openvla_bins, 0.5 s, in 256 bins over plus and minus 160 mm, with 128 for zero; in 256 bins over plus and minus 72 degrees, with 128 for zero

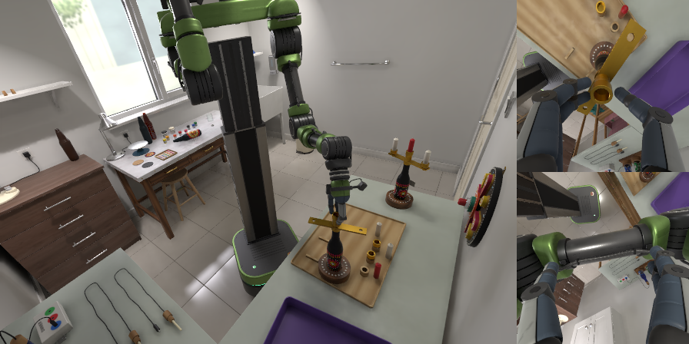R -235 -425 798, 13 84 53, 28 48 -83, 126, tips 0 -75 146, 12 74 147, -12 74 147. L 269 148 821, 11 83 55, 0 56 -83, 33, tips 0 26 146, 12 -25 147, -12 -25 146. Base. Camera 1662, -13 -84 -53

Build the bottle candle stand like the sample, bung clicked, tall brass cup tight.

128 128 128 128 128 128 255 128 128 128 128 128 128 128 128 128 128 128 128 128 130 129 44 128 123 128 128 132 128 128 132 128 128 128 128
